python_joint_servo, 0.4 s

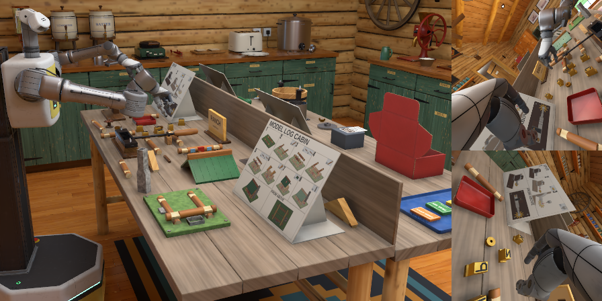R joints 76 15 -74 96 37 -66 34, 626 209 109, 34 -9 -94, 46 89 8, 20, tips 14 26 134, 17 77 136, 7 47 80, -11 44 71. L joints -27 83 38 110 118 -51 -49, 502 562 201, 40 -7 -91, -64 69 -34, 21, tips 14 -25 134, 16 -76 135, 6 -47 81, -11 -44 71. Torso joints 648. Base. Camera 495 -2235 729, 16 93 -32, 99 -17 0
right.servo_j([1.333, 0.256, -1.285, 1.681, 0.639, -1.155, 0.598])
right.gripper.move(0.020)
right.move_thumb(0.014, 0.026, 0.134)
right.move_index(0.017, 0.077, 0.136)
right.move_middle(0.007, 0.047, 0.080)
right.move_ring(-0.011, 0.044, 0.071)
left.servo_j([-0.471, 1.448, 0.660, 1.912, 2.061, -0.887, -0.858])
left.gripper.move(0.021)
left.move_thumb(0.014, -0.025, 0.134)
left.move_index(0.016, -0.076, 0.135)
left.move_middle(0.006, -0.047, 0.081)
left.move_ring(-0.011, -0.044, 0.071)
torso.move(0.648)
base.move(0.000, 0.000, 0.000)

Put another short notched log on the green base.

right.servo_j([1.432, 0.127, -1.353, 1.481, 0.718, -1.025, 0.492])
right.move_index(0.017, 0.076, 0.136)
left.servo_j([-0.471, 1.449, 0.662, 1.915, 2.060, -0.886, -0.855])
left.move_index(0.016, -0.077, 0.135)
left.move_middle(0.006, -0.047, 0.080)
left.move_ring(-0.011, -0.043, 0.071)
